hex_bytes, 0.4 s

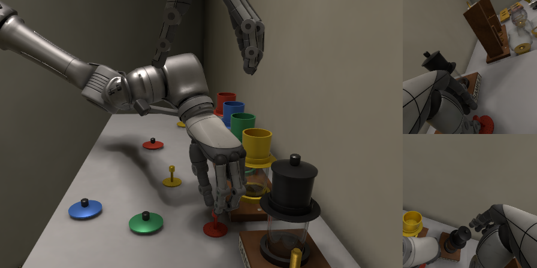R 5 48 448, 0 100 0, 97 0 -22, 104, tips 9 -10 133, 25 112 135, 7 113 135, -11 113 131. L 29 287 490, 7 99 -9, -60 12 79, 19, tips 16 -33 134, 25 -68 136, 7 -68 135, -11 -44 71. Camera 344, 1 32 95, 100 -2 0

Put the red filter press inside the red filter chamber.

80080080080080080000080080080080080080080080080080080080080180B88B800800800F5580B7C7800801854802800846801800800800
